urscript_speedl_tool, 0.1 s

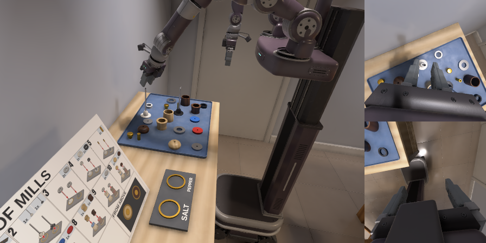R 286 367 1286, 0 100 -1, 16 0 99, 94. L -133 405 982, -35 87 34, 69 0 73, 30. Base. Camera 1431, 4 52 85, 100 -8 0

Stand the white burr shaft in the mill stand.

speedl(in_tool([0.000, 0.000, 0.000, 0.00, 0.00, 0.00]), a=5) # right
rq_move(0) # right
speedl(in_tool([-0.057, 0.012, 0.080, 0.05, 0.08, -0.08]), a=5) # left
rq_move(174) # left
set_base([0.000, 0.000, 0.00])
